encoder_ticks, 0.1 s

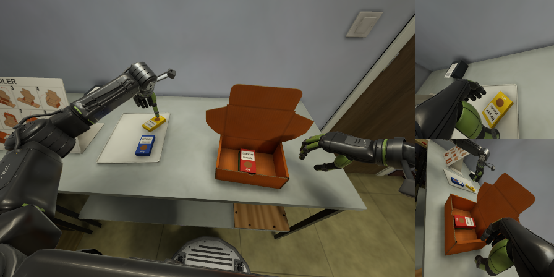R joints 49 97 -52 128 113 -37 -29, 372 -275 970, 15 18 -97, 63 74 23, 32, tips 15 23 124, 21 71 126, 4 70 125, -12 71 121, -27 73 109. L joints 74 41 -67 83 41 -93 76, 610 306 934, 0 -1 -100, -74 -67 1, 76, tips 15 -1 124, 21 -93 125, 4 -92 125, -12 -93 122, -28 -95 107. Torso joints 382. Base. Head 6 49. Camera 100 7 1349, 66 7 -75, 10 -99 0
2601,3153,1451,3505,3339,1626,1721,32,15,23,124,21,71,126,4,70,125,-12,71,121,-27,73,109,2893,2516,1288,2995,2511,992,2917,76,15,-1,124,21,-93,125,4,-92,125,-12,-93,122,-28,-95,107,382,0,0,2048,2114,2601

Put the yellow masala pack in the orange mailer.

2602,3153,1451,3505,3340,1626,1720,32,15,23,124,21,71,126,4,70,125,-12,70,121,-27,72,109,2885,2462,1281,2886,2466,970,2993,77,14,-1,124,21,-93,125,4,-93,125,-12,-93,122,-28,-95,107,382,0,0,2048,2114,2601
